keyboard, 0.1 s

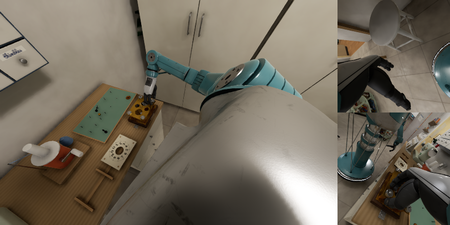R -98 511 434, 1 100 0, -43 0 -90, 36, tips 15 21 124, 23 73 126, 7 72 125. L -203 751 -303, 58 77 -27, 81 -51 28, 96, tips 15 12 123, 21 -106 124, 4 -106 125. Base. Camera 1362, 0 83 56, 100 0 0

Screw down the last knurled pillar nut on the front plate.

R> a1 s3
